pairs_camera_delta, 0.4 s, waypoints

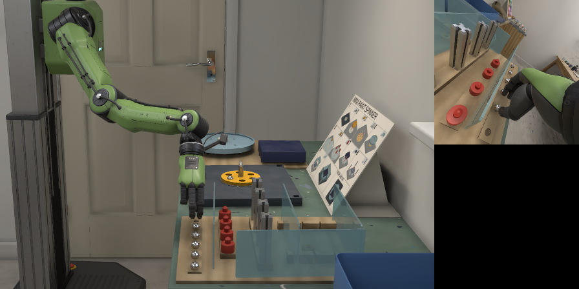R -52 166 1512, -1 96 27, -1 27 -96, 27, tips 15 26 124, 23 68 125, 6 68 125, -10 40 66. Base. Camera 627, 1 -96 -27

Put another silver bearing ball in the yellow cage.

position x=-1 y=+36 z=+12 rotation rx=+0.1 ry=-4.1 rz=-1.2 grip=+1 thumb thumb_x=+0 thumb_y=+0 thumb_z=+0 index index_x=+1 index_y=+1 index_z=+0 middle middle_x=+0 middle_y=+0 middle_z=+0 ring ring_x=+0 ring_y=+0 ring_z=+0 | base forward=+0 left=+0 turn_left=+0.0
